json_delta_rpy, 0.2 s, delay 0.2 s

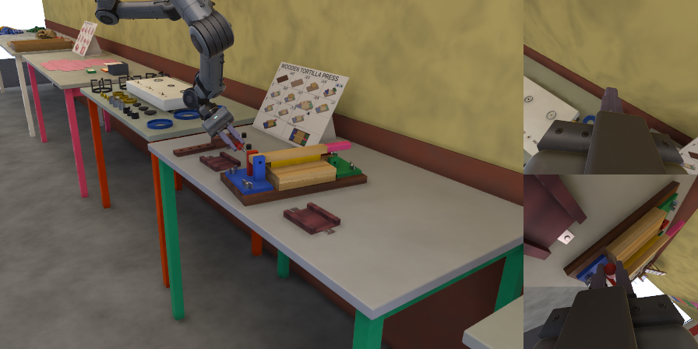R 269 -346 917, 38 -66 -65, 82 -7 56, 21. L 534 409 1262, 80 43 -42, 48 -88 0, 0. Base. Camera -356 -1653 1407, 44 81 -38, 88 -48 0

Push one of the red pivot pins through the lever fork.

{"right": {"position": {"x": -0.2, "y": -3.5, "z": -0.1}, "grip": 0.00}}
